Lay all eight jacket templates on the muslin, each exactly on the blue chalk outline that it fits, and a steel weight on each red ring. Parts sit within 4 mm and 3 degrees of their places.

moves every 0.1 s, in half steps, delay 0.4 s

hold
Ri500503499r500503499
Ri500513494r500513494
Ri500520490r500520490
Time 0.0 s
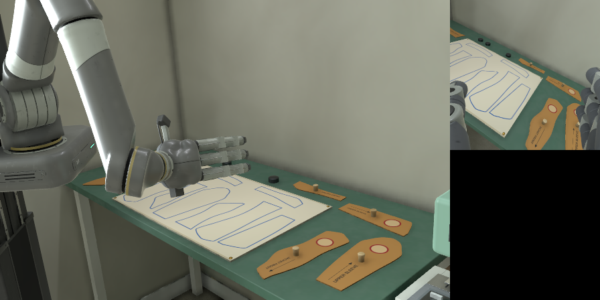C518 R485589514543527586590478462152t500408676i530590678m500590678r470590678e425481487

Ri500527483r500527483
Ri500521485r500521485
Ri500513490r500513490
Ri500507494r500507494
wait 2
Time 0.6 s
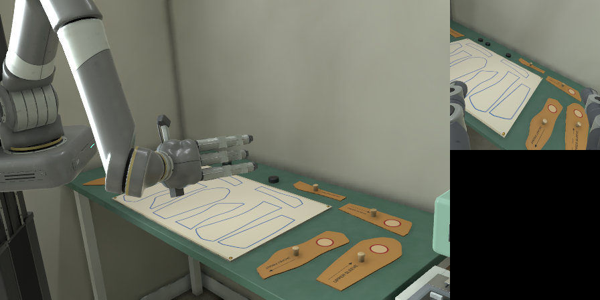C518 R485588514544527586590478461152t500407676i530615665m500590678r470615665e425481487

B505500500
B516500500
B526500500
B526500500
B515500500
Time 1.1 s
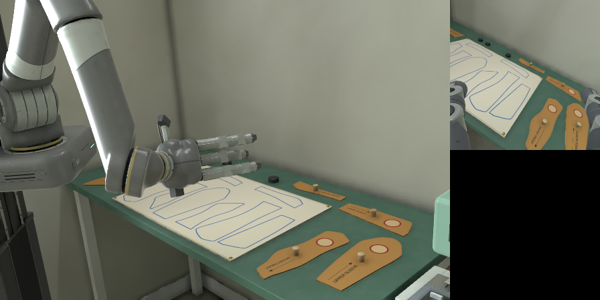C518 R485588514544527586590478461152t500407676i530625657m500590678r470625657e425481487

B504500505
B500500516
B502500529
R505502504 B504500541
B505500551
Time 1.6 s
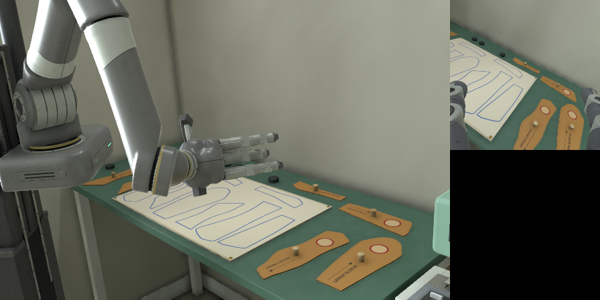C518 R496589514543527586590478462152t500407676i530625657m500590678r470625657e435481487

B506500560
R499500502 B507500567
B508501571
R500500503 B508501574
B507501573
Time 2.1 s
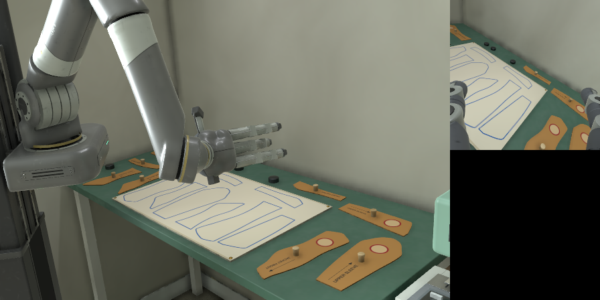C518 R499588532530527591594478475152t500407676i530625657m500590678r470625657e442481495

B507501570
B507501565
R501500498 B506500559
B505500550
B504500540
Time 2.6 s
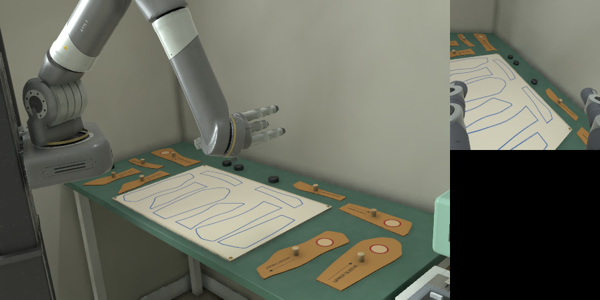C518 R500589567504527596598478502152t500407676i530625657m500590678r470625657e456481515

B503500528
R501500498 B502500515
R501498496
hold
hold
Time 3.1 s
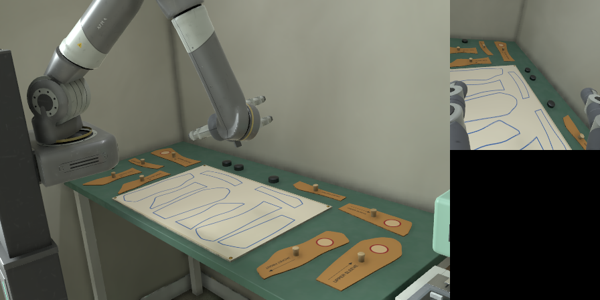C518 R495589591485527595595478521152t500407676i530625657m500590678r470625657e462481533

hold
hold
R511500498497504500500t500507500m500493500
R524500495494508501500t500512500m500488500
R534502495493510500500t500511500m500489500
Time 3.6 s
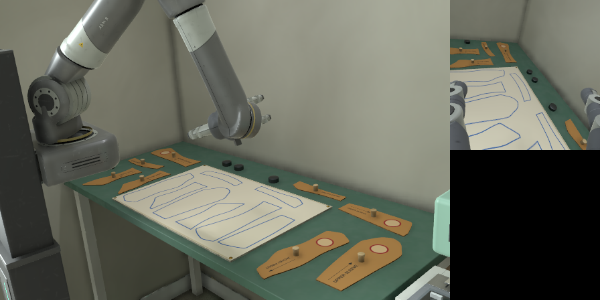C518 R494588592484527595595478523152t500407676i530625657m500590678r470625657e462481535

R540506492490514500500t500509499m500490499
R546508491489516502500t500507499m500489499
R548510493489516502500t500507500m500489500
R548514493489516502500t500507500m500488500
R548518493489516502500t500507500m500488500
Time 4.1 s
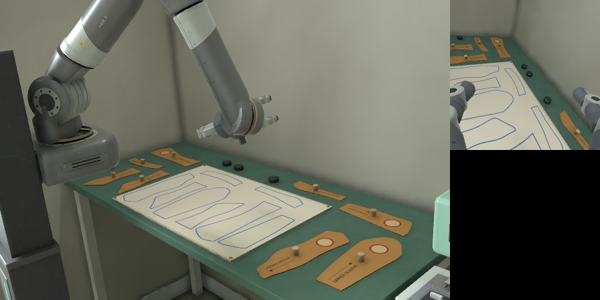C518 R500589591490531594596479518135t500419676i530625657m500578679r470625657e462480536

R548522493490516500500t500508500m500488500
R545524493490516500500t500508499m500488500
R545526493490516503500t500509499m500488500
R545526493490516503500t500509500m500488500
R542528494490516503500t500509500m500488500
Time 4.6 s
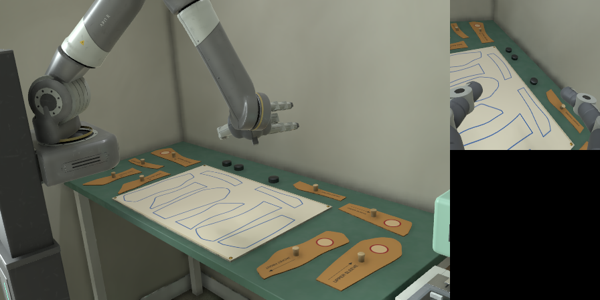C518 R514593589503541591598483505106t500430676i530625657m500559678r470625657e463480540

R542530494490514503500t500510500m500488500
R542530494490514503500t500510500m500488500
R541532495490516503500t500510500m500488500
R539532494490514503500t500512500m500495500
R539534494490514503500t500512500m500495500
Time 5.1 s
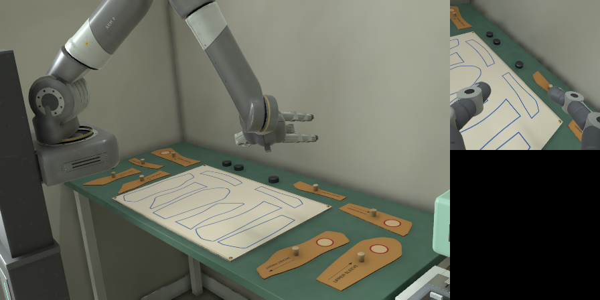C518 R527601587514549586599486492076t500442676i530625657m500541678r470625657e466483543

R539534494492514501500t500512500
R538534496492514501500t500512500
R539534494490514503500t500512500
R538534496492514504500t500506499i500498502m500489497r500498502
R538536496492514504500t500503500i500500501m500499500r500500501
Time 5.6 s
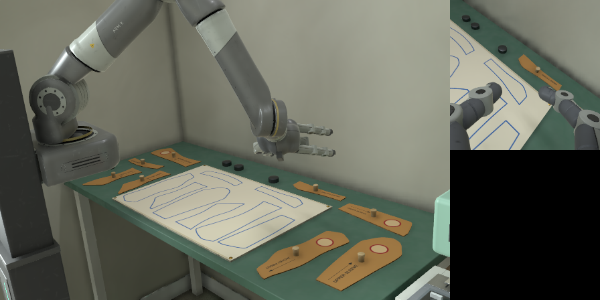C518 R539610585523556579597488481048t500458676i530625657m500529678r470625657e471488547

R539536494492514504500t500506498i500499501m500493498r500499501
R539534494492514504500t500503500i500500499m500505501r500500499
R539534494490514503500i500501499r500501499
R541534495492516504500i500504496r500504496
R540534497492516504500
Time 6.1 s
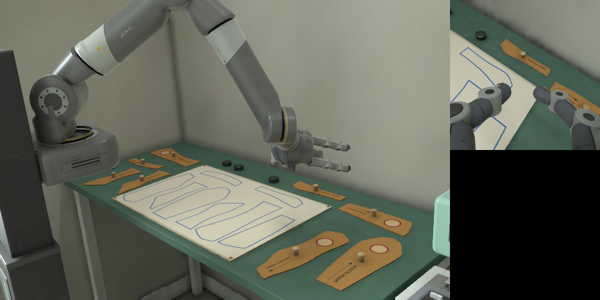C518 R550621584530563572595490469030t500469676i530625657m500522677r470625657e476495551

R541532495492514504500i500504497r500504497
R541532495492514504500
R542532494492516504500i500502498r500502498
R544530495492516504500
R544526495491516506500e511532533
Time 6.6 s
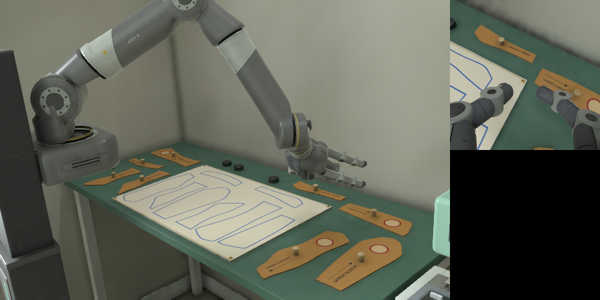C518 R561631582536569562590492457031t500472676i530622659m500526678r470622659e481502557

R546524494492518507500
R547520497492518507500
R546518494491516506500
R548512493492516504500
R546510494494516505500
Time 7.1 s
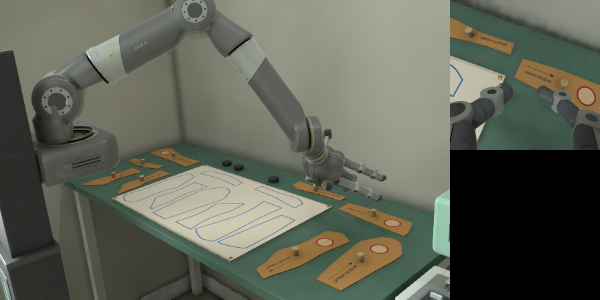C518 R574639580540576552583494445031t500472676i530625656m500526678r470625656e484511563

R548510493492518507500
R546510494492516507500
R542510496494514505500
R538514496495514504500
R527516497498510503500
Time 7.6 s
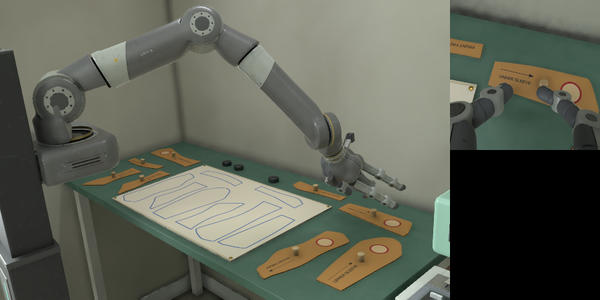C518 R587643578541582540574495433031t500472676i530625656m500526678r470625656e487521570

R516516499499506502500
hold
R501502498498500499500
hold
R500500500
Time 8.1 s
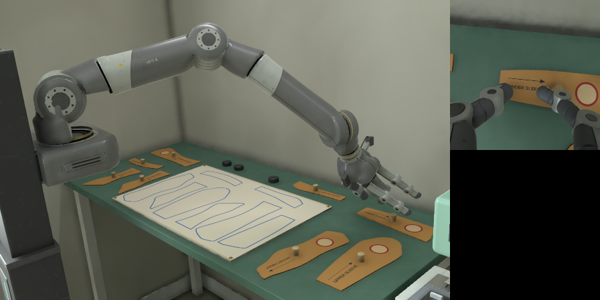C518 R597648577541585532566496425031t500472676i530625656m500526678r470625656e489532574

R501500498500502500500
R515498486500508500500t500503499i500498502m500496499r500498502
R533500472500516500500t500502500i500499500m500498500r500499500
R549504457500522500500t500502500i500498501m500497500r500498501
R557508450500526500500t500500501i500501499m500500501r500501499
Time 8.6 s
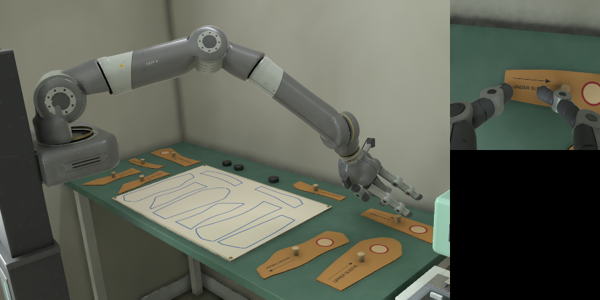C518 R598648577541586531566496425031t500472676i530625656m500526678r470625656e489534574

R544522463500520500500t500502500i500501500m500497500r500501500
R525536479500512497500t500500501i500501499m500501500r500501499
R510534493m500501500
R503524500t500504500m500496500
R500514500t500506500
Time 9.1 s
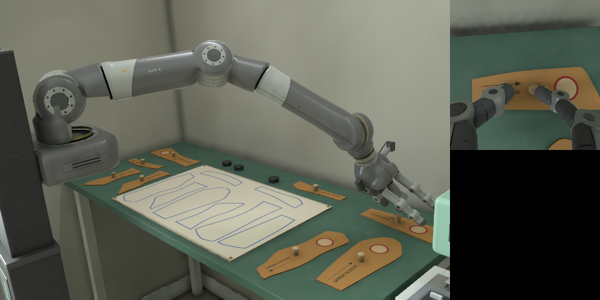C518 R609650567545586523551496414027t500473676i530624657m500524678r470624657e492543571

R500508500500500500500
Rt500505500m500496500
Rt500505500m500496501
Rt500501500m500499500
Rt500503498i500499502m500496498r500499502
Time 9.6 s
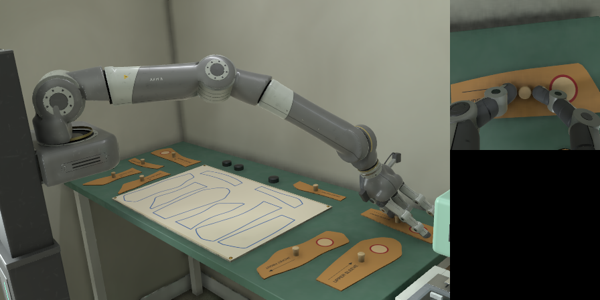C518 R611657565547586521548496412019t500477676i530624657m500520678r470624657e493552568

R500502500t500506497i500497503m500491496r500497503
Rt500508497i500493506m500489495r500493506
Ri500493506r500493506
Ri500492506m500489496r500492506
R500498500i500492506m500490497r500492506
R498488499t500506498i500492506m500491497r500492506
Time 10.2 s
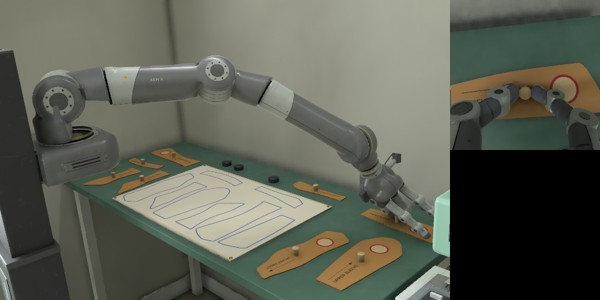C518 R611657565547586521548496412014t500481676i530624658m500518678r470624658e493553568

R496472499500502500500t500505498i500492505m500492497r500492505
R489454502500506500500i500492505r500492505
R476440502500510500500t500504499i500492505m500493498r500492505e485430544
R455440504500520500500i500493504r500493504e474412563
R438448504499528502500
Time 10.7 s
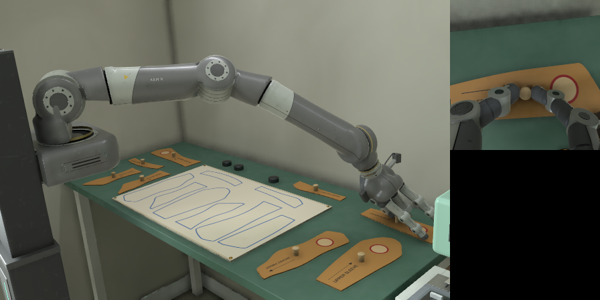C518 R611656565547586521548496412013t500481675i530612667m500518678r470612667e493552568

R426468506499532502500i500498500r500498500
R425488504499536502500
R423500503499536502500m500494498
R423500503499536502500i500502499r500502500
R423500503499536502500
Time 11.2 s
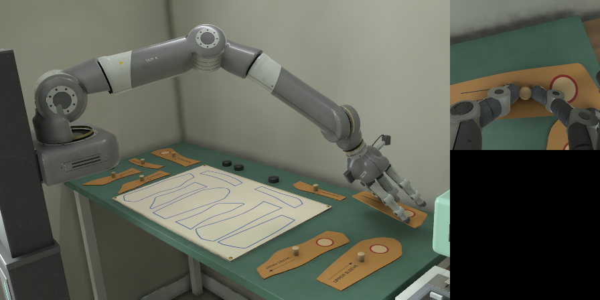C518 R602642565550585515534496406014t500481676i530601674m500518678r470601674e487531580

R425502504499536502500
R425502504499536502500
R425500504499536502500t500504499r500501499
R424502502498536499500
R424502502498534499500
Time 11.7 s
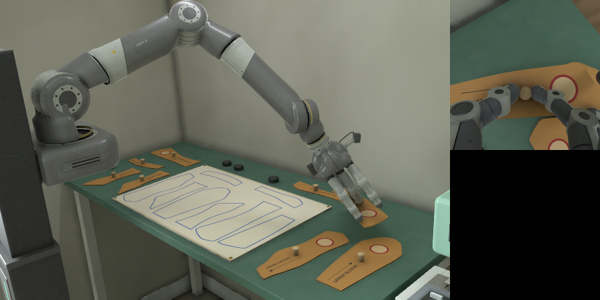C518 R581640566552586497501496400014t500481676i530601673m500518678r470602673e475517596

R426502503499534502500
R426502503499536502500
R426502503499536502500
R426500503499536502500
R426500503499536502500
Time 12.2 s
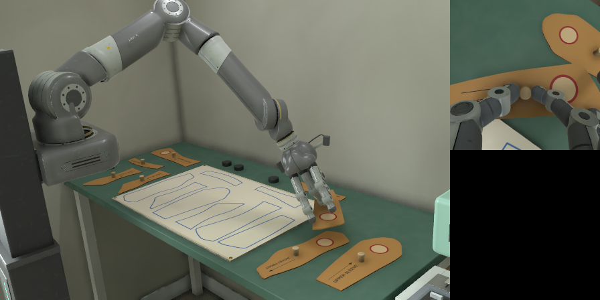C518 R560640567548585480468496405014t500481676i530602673m500518678r470603673e461514612

R428500504497536500500
R429504502497536500500
R428508500497536500500
R433518500500534500500
R442528502500530500500
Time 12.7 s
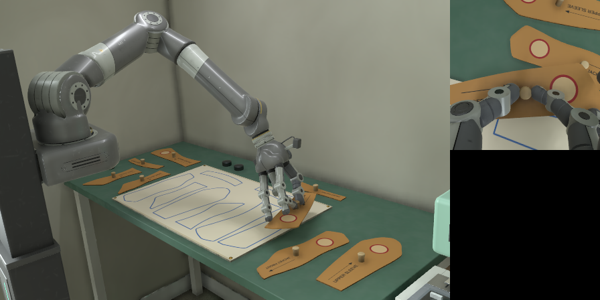C518 R539641567538586466438496422014t500481676i530602673m500518678r470603672e442524631

R457534501499520502500
R477534501499512502500
R490522500
hold
hold
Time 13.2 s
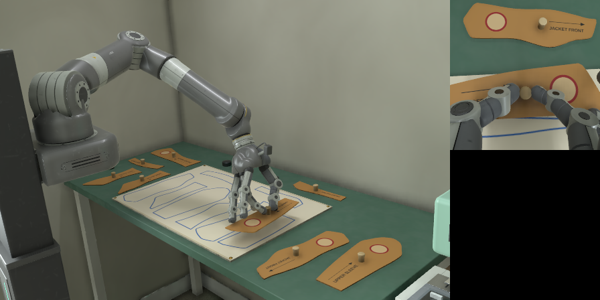C518 R519644568526586455416497445014t500481676i530602673m500518678r470603672e426538641

hold
R502512501
R502524501t500503499i500501500
R502524501i500502499
R502518501i500502499r500501499
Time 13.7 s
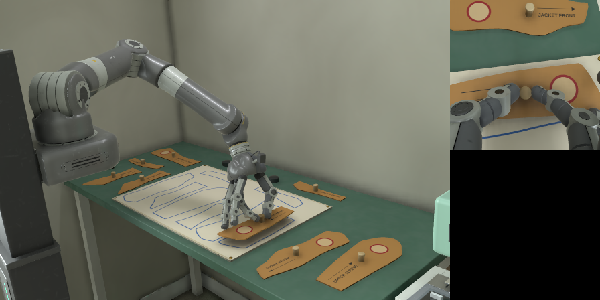C518 R516649568523586453414496450014t500481676i530602673m500518678r470603672e425543642

R498512499i500502499m500495498r500502499
R498508499t500502499m500496498
Rt500501500i500499500m500499500r500500501
R500502500t500499500m500501500r500498501
Rt500498500m500502500
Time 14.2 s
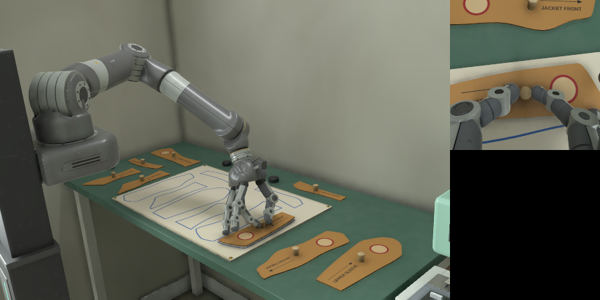C518 R516654568523585453414496450014t500481676i530604672m500518678r470603672e426546642

Rt500496500m500503500
Rt500495500m500504500
Rt500494500i500510495m500504500r500511493
Rt500496500i500516490r500515490
Ri500516489r500515489
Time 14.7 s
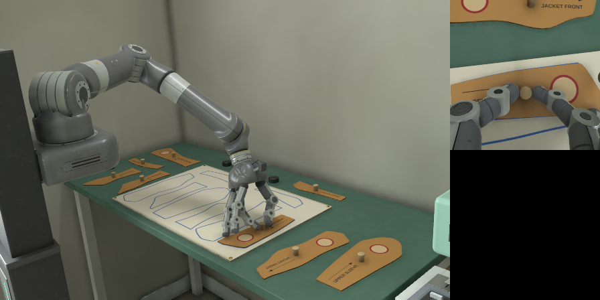C518 R516655568523586453414496450017t500479676i530603672m500520678r470603673e426547642

R502496501t500497500i500511491m500503500r500511491
R510480503i500507494r500508494
R521462505500498500500
R543454509r500502498
R567456514498496499500i500501499
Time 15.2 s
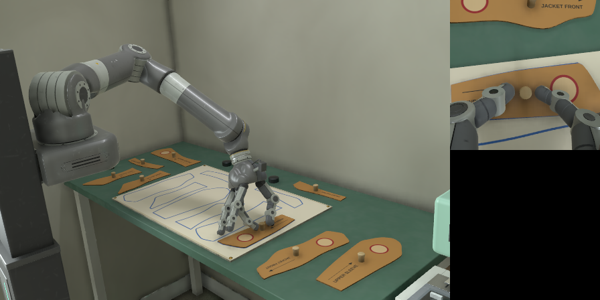C518 R516655568523586453414496450028t500473676i530619662m500524678r470618662e426547642

R582468513495492496500r500501499
R589480511492490497500r500505496
R594490504490488493500r500505496
R594498497490484490500r500502498
R592502483490478490500
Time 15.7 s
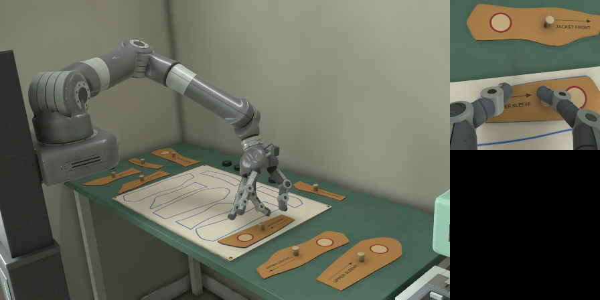C518 R528645571525585453415496447032t500471676i530624657m500526678r470621661e429543641

R587502469492476491500r500501499
R580500452495472494500
R569500439500468497500
R552500432504468501500
R539498427506470505500e590388407
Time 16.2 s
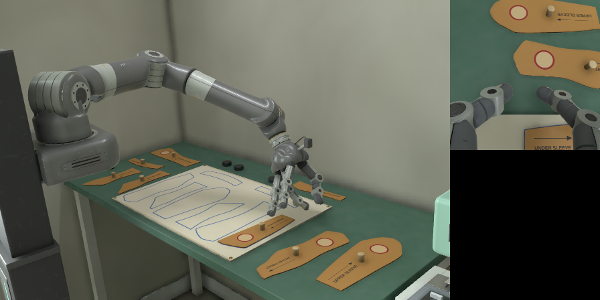C518 R554643569537579450424495436032t500471676i530624657m500526678r470623659e441552636

R528498428507474508500
R517498433507476508500
R513498435507476508500e565410371
R509498437505478506500e550432378
R504502441504480505500e539452390
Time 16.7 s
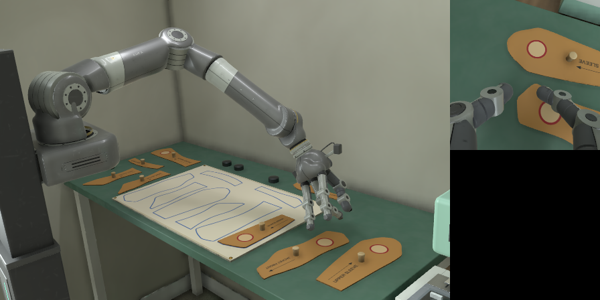C518 R570643552548580463444495417032t500471676i530624657m500526678r470623658e463536619

R504504441504480505500e530470405
R499508437502478507500e526490425
R498510434502476504500e522504439
R497516443502480501500e519514454
R496518455500486500500
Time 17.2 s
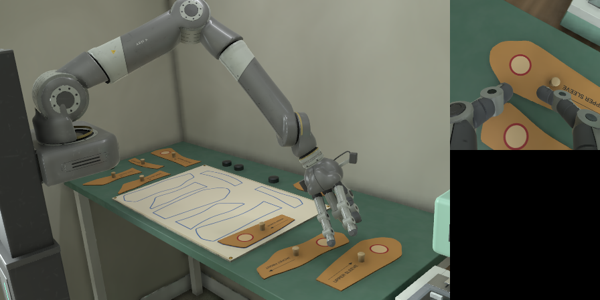C518 R573644534549584476463495407032t500471676i530624657m500526678r470623658e479515587

R497514473500490500500
R498506489
hold
hold
hold
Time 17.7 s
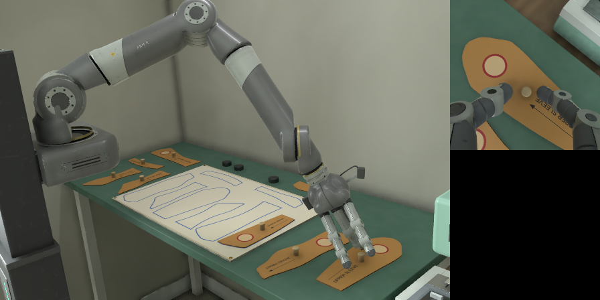C518 R573648519550586486480496402032t500471676i530624657m500527678r470623658e485516572

hold
R500522500t500502500m500499500r500501499
R500542500t500505499i500498502m500494499r500500499
R502540501t500501500i500501500m500499500r500501498
R502526501t500504499i500499501m500495499r500502498
R500514500t500504500i500500499m500497500r500505496
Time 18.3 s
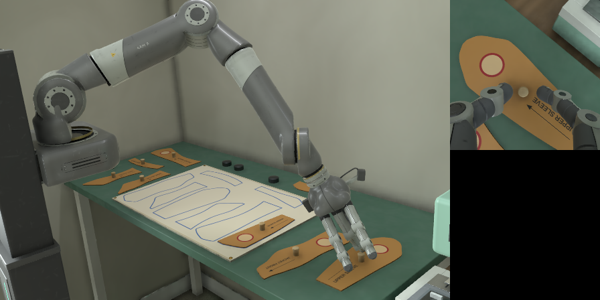C518 R573648519550586487481496402032t500471676i530624657m500526678r470623658e485517571

R500508500t500505500m500496500
Rt500505500m500496500
Rt500505500m500496500
Rt500505500m500496500
Rt500501500m500500501
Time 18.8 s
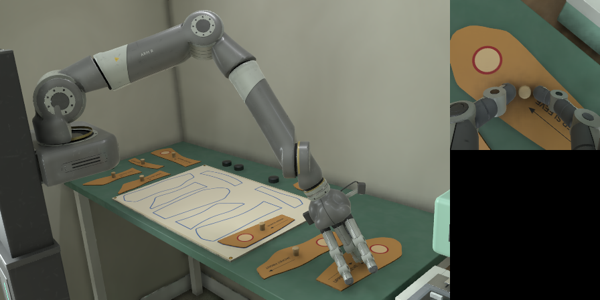C518 R573657519550586487481496402022t500476676i530620661m500521678r470622659e488524571

Rt500503498i500504496m500496498r500499501
Rt500505497i500501499m500490496r500495504
Rt500507497i500497503m500488495r500492507
R500500500i500494504r500493506
R500498500i500494504m500490496r500492506
R499488502t500505498i500493505m500492497r500491506
R498474506t500505499i500492505r500492505
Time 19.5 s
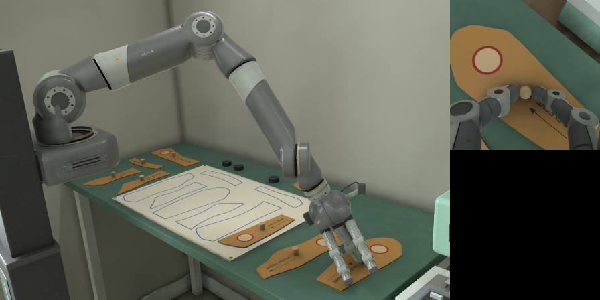C518 R573657519550586487481496402014t500480675i530618663m500518678r470623658e488525572

R499458519t500504499m500493498r500492505
R497446535m500494498r500492505
R495444558i500497502r500493504
R491450580i500497501
R486466594499502502500i500498501
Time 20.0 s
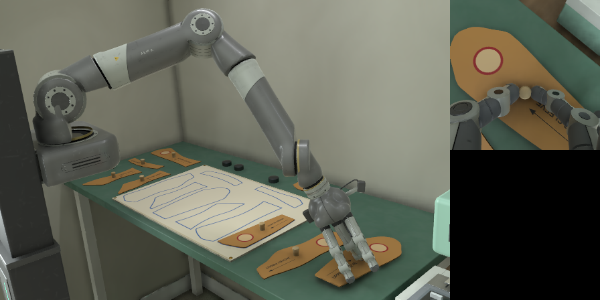C518 R573654519550586487481496402013t500481675i530608670m500517677r470610668e487522572

R482484599r500498501
R481494597i500499500r500499500
R476500597t500504499i500499500m500495498
R472500599r500501499
R466500597e462496566
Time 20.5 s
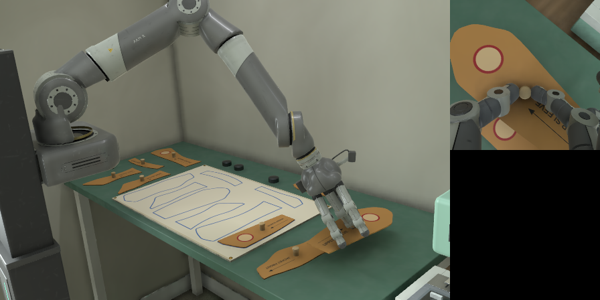C518 R570641537550586486480496402014t500480676i530601673m500517677r470602673e479509580

R460500595e449510589
R457502592i500501499r500501500e445508581
R452502589500502500500
R449498584
R440500582
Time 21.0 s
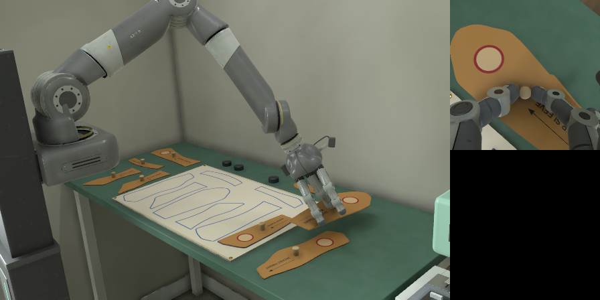C518 R563641564550586486480496402014t500480676i530601673m500518677r470601673e469505595

R436500580
R433500575
R428502568
R421500564500502500500
R419500560e403514551
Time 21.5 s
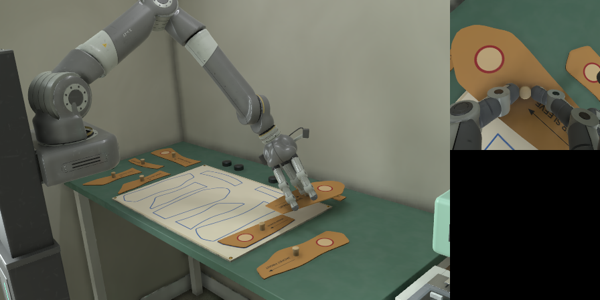C518 R549641589549586486479496402014t500480676i530602672m500518677r470602673e452506615

R415500555e402512542
R413500548e398514537
R409502543e393514531
R407502539e392516522
R406500533e389516516
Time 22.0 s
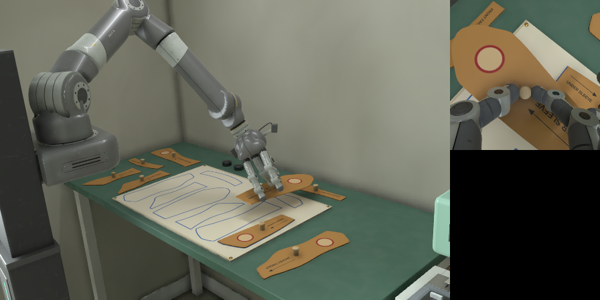C518 R528641609549586486478496402014t500480676i530602672m500518677r470602673e428509631

R403500528499502502500e388514507
R403500523e388516500
R403504521
R401508517
R402514512
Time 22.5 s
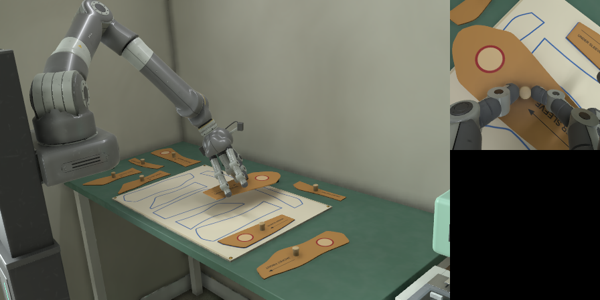C518 R502641621549586486478496402014t500480676i530602672m500517677r470602673e398512638

R411520509
R426526506
R448530504
R469528502
R487518501500502500500
